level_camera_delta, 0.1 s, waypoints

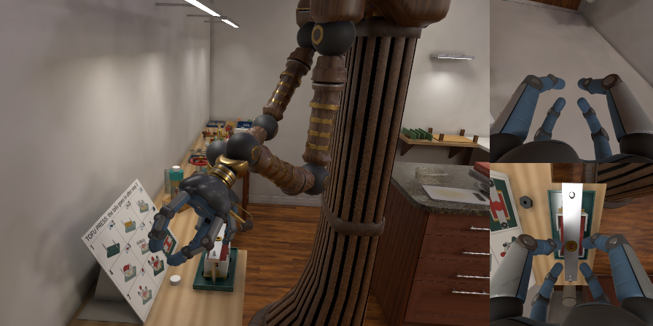R -65 609 1026, 0 100 0, 68 0 -73, 57, tips 0 -38 178, 41 0 179, 0 39 179, -39 0 179. L -138 400 605, -51 57 -64, 80 3 -60, 42, tips 0 31 179, 30 0 179, 0 -31 179, -31 0 179. Base. Camera 1659, 1 33 95, 100 -4 0

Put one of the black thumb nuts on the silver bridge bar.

R499480502500500501499t500500500i496500500m500497500r503500500 L497501521497505496501t500500499m500500500r500500500 B500499500
